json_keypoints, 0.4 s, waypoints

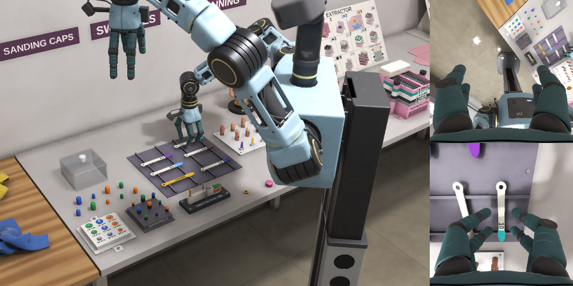R 391 -481 31, 0 0 -100, 65 -76 0, 32, tips 19 -24 131, 19 24 131, -19 24 131, -19 -24 131. L 454 140 624, 0 0 -100, 0 -100 0, 112, tips 19 66 131, 19 -66 131, -19 -66 131, -19 66 131. Base. Camera 187 1280 1168, 5 -84 -55, -100 -8 3
{"right": {"points": [391.3, -481.0, 151.1, 374.2, -461.2, 31.1, 408.1, -500.9, 31.1], "thumb": [18.6, -24.1, 130.9], "index": [18.6, 24.3, 131.0], "middle": [-18.6, 23.8, 130.6], "ring": [-18.6, -23.8, 130.7]}, "left": {"points": [454.0, 140.2, 743.7, 453.8, 74.6, 623.6, 453.7, 206.3, 623.8], "thumb": [18.6, 66.1, 131.1], "index": [18.6, -66.1, 131.0], "middle": [-18.6, -66.1, 131.0], "ring": [-18.6, 66.1, 131.0]}, "base": [0.0, 0.0, 0.000]}

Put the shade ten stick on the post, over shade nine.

{"right": {"points": [391.4, -481.9, 141.2, 378.1, -466.6, 21.2, 404.4, -497.4, 21.2], "thumb": [18.6, -17.9, 130.9], "index": [18.6, 17.4, 131.0], "middle": [-18.6, 18.5, 130.5], "ring": [-18.6, -18.3, 130.7]}, "left": {"points": [453.9, 140.0, 743.7, 453.8, 74.3, 623.7, 453.8, 206.0, 623.8]}, "base": [-0.1, 0.0, 0.000]}
